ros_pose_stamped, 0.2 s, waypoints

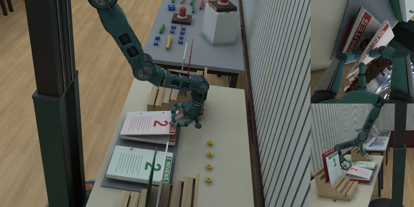R 365 134 831, -64 0 -76, -76 0 64, 21, tips 0 -4 147, 23 13 136, -23 13 136. Base. Camera 445 -1264 1900, -10 82 -57, 99 16 6
pose: {position: {x: 0.3653, y: 0.1339, z: 0.8310}, orientation: {x: 0.665, y: -0.663, z: -0.243, w: 0.242}}
gripper: {position: 0.0215}
thumb: {thumb_x: 0.0000, thumb_y: -0.0040, thumb_z: 0.1472}
index: {index_x: 0.0227, index_y: 0.0131, index_z: 0.1360}
middle: {middle_x: -0.0233, middle_y: 0.0135, middle_z: 0.1365}
base: {forward: 0.0000, left: 0.0000, turn_left: 0.000}

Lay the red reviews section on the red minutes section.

pose: {position: {x: 0.3667, y: 0.1336, z: 0.8186}, orientation: {x: 0.668, y: -0.668, z: -0.230, w: 0.233}}
gripper: {position: 0.0236}
thumb: {thumb_x: 0.0000, thumb_y: 0.0151, thumb_z: 0.1322}
index: {index_x: 0.0190, index_y: 0.0117, index_z: 0.1356}
middle: {middle_x: -0.0194, middle_y: 0.0114, middle_z: 0.1365}
base: {forward: -0.0001, left: 0.0000, turn_left: 0.000}
